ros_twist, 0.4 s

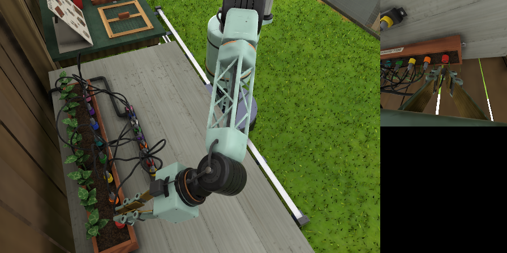R 818 -821 170, -29 -71 -64, 93 -38 1, 13. Camera 1154 -759 930, -57 24 -79, 40 92 0

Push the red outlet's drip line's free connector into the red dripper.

twist: {linear: {x: -0.001, y: -0.002, z: -0.048}, angular: {x: 0.01, y: 0.02, z: 0.00}}
gripper: {position: 0.000}
